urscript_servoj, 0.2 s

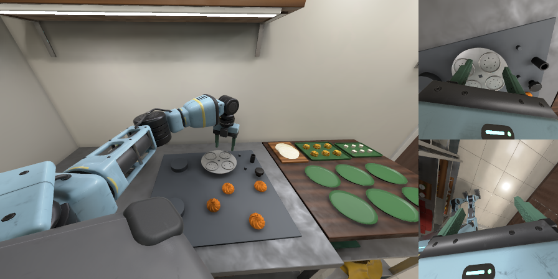R joints 44 124 12 120 -47 96 -149, 314 -386 1153, 0 0 -100, 0 -100 0, 110. L joints 115 49 -81 62 85 -95 40, 614 446 922, 0 0 -100, 47 -88 0, 68. Torso joints 387. Base. Head 49 32. Camera 181 68 1312, 56 64 -52, 75 -66 0
servoj([0.7760, 2.1647, 0.2035, 2.0990, -0.8156, 1.6728, -2.5977]) # right
rq_move(0) # right
servoj([2.0040, 0.8519, -1.4065, 1.0784, 1.4787, -1.6568, 0.7042]) # left
rq_move(97) # left
set_torso([0.387])
set_base([0.000, 0.000, 0.0000])
set_head([0.8514, 0.5513])

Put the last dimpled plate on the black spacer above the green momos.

servoj([1.9925, 0.8500, -1.4062, 1.0842, 1.4763, -1.6464, 0.6592]) # left
